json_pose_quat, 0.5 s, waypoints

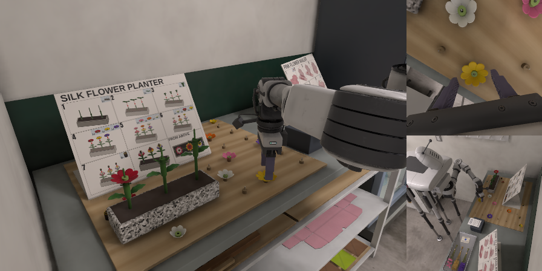R 501 159 54, 0 0 -100, 77 -64 0, 66. Base. Camera 73 671 443, 75 -52 -40, -58 -81 -4
{"arm": {"position": [0.501, 0.159, 0.054], "rotation": [0.001, 0.904, 0.427, 0.000], "gripper": 0.066}, "base": [0.000, 0.000, 0.000]}

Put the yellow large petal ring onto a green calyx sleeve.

{"arm": {"position": [0.501, 0.159, 0.037], "rotation": [0.000, 0.904, 0.427, 0.001], "gripper": 0.063}}
